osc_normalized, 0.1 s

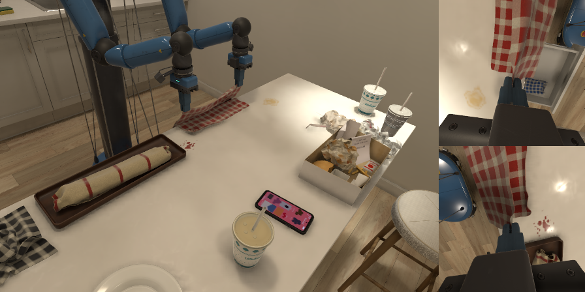R 533 -38 1014, 11 0 -99, 99 -1 11, 2. L 526 273 1015, 13 -1 -99, -99 0 -13, 3. Base. Camera 1194 -635 1560, -49 61 -63, 73 68 9

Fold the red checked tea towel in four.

[0.044, 0.000, -0.041, -0.004, 0.023, 0.000, 0.92, 0.035, 0.000, -0.041, 0.000, 0.027, 0.000, 0.92, 0.000, 0.000, 0.000]
